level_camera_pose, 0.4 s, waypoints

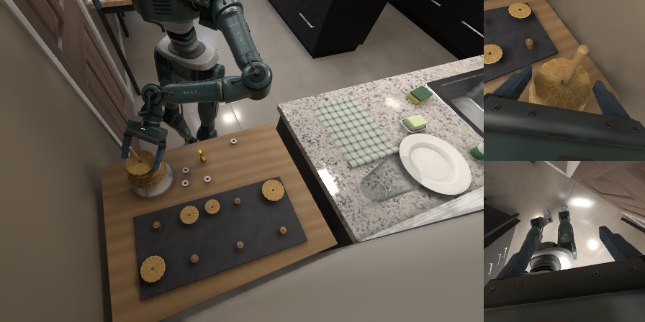R -488 395 797, 0 100 0, -88 0 47, 110. L -280 617 325, -27 64 -72, -93 1 36, 102. Base. Camera 758, 6 88 48, 100 -7 0
R378599449500600500412500547110 L430654331473564428407501536102 B500500500

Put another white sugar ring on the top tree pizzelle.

L433648338479564427404501529064
